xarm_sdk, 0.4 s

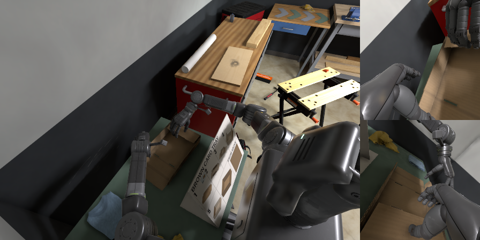R 447 -328 890, 5 25 -97, 33 91 25, 57, tips 15 11 124, 21 83 125, 4 83 125, -12 84 121, -28 86 109. L 567 -173 889, 7 -10 -99, -64 76 -12, 96, tips 15 12 123, 21 -101 126, 4 -106 125, -12 -107 122, -28 -105 102. Base. Camera 167 184 1689, 31 -57 -76, -89 -46 -2
right.set_servo_cartesian([446.6, -328.2, 889.7, 165.3, -1.9, 160.3])
right.set_gripper_position(503)
right.move_thumb(15.2, 11.0, 124.3)
right.move_index(21.0, 82.8, 125.4)
right.move_middle(3.9, 82.7, 125.2)
right.move_ring(-12.0, 83.6, 121.3)
right.move_little(-28.0, 85.5, 109.4)
left.set_servo_cartesian([566.9, -173.1, 888.8, -173.1, -0.3, -140.1])
left.set_gripper_position(850)
left.move_thumb(15.2, 11.7, 122.6)
left.move_index(20.6, -101.5, 125.5)
left.move_middle(3.7, -106.5, 125.0)
left.move_ring(-12.5, -106.5, 121.8)
left.move_little(-28.3, -104.5, 102.1)
base.move(0.0, 0.0, 0.0)

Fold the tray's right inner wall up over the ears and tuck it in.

right.set_servo_cartesian([445.9, -330.9, 886.2, 166.8, -1.9, 160.3])
right.set_gripper_position(415)
right.move_thumb(15.2, 22.0, 124.3)
right.move_index(21.0, 76.8, 125.4)
right.move_middle(3.9, 79.7, 125.2)
right.move_ring(-12.0, 78.6, 121.3)
right.move_little(-28.0, 80.5, 109.4)
left.set_servo_cartesian([566.9, -173.2, 888.7, -173.1, -0.3, -140.1])
left.move_thumb(15.3, 11.9, 122.6)
left.move_index(20.7, -104.9, 124.6)
left.move_middle(3.8, -106.7, 125.1)
left.move_ring(-12.4, -106.3, 121.8)
left.move_little(-27.8, -105.0, 101.7)
